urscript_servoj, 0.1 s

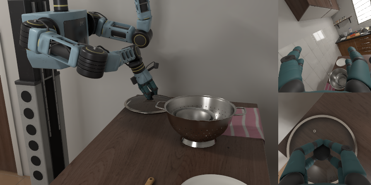R joints 74 18 -93 106 -127 71 -37, 437 66 52, 33 27 -91, 64 -77 1, 0, tips 20 -10 127, 19 4 128, -19 2 128, -19 -17 128. L joints 70 7 -15 115 57 -76 74, 464 -10 590, 53 -85 5, -73 -49 -48, 112, tips 19 66 131, 19 -66 131, -19 -66 131, -19 66 131. Torso joints 647. Camera 780 -1188 496, -29 90 -31, 95 30 -2
servoj([1.2926, 0.3197, -1.6275, 1.8554, -2.2208, 1.2359, -0.6428]) # right
rq_move(255) # right
set_thumb([0.020, -0.010, 0.127]) # right
set_index([0.019, 0.004, 0.128]) # right
set_middle([-0.019, 0.002, 0.128]) # right
set_ring([-0.019, -0.017, 0.128]) # right
servoj([1.2205, 0.1178, -0.2592, 2.0096, 0.9865, -1.3197, 1.2864]) # left
rq_move(0) # left
set_thumb([0.019, 0.066, 0.131]) # left
set_index([0.019, -0.066, 0.131]) # left
set_middle([-0.019, -0.066, 0.131]) # left
set_ring([-0.019, 0.066, 0.131]) # left
set_torso([0.647])

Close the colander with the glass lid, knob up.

servoj([1.3115, 0.3296, -1.6051, 1.8739, -2.1893, 1.2527, -0.6482]) # right
set_thumb([0.018, 0.011, 0.115]) # right
set_index([0.019, -0.030, 0.097]) # right
set_middle([-0.019, -0.034, 0.095]) # right
set_ring([-0.019, 0.021, 0.103]) # right
servoj([1.2206, 0.1177, -0.2595, 2.0110, 0.9860, -1.3202, 1.2875]) # left
